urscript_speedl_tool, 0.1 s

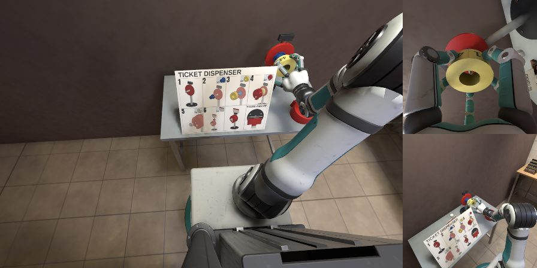R 386 488 609, -13 10 99, -99 6 -13, 80, tips 0 -49 146, 47 -15 146, 28 38 146, -27 38 146, -46 -15 146. Base. Camera 692, 0 88 47, 100 0 0

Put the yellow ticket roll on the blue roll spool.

speedl(in_tool([-0.002, -0.002, 0.019, 0.01, -0.07, -0.01]), a=5)
rq_move(150)
set_thumb([0.000, 0.000, 0.000])
set_index([0.000, 0.000, 0.000])
set_middle([0.000, 0.000, 0.000])
set_ring([0.000, 0.000, 0.000])
set_little([0.000, 0.000, 0.000])
set_base([0.000, 0.000, 0.00])
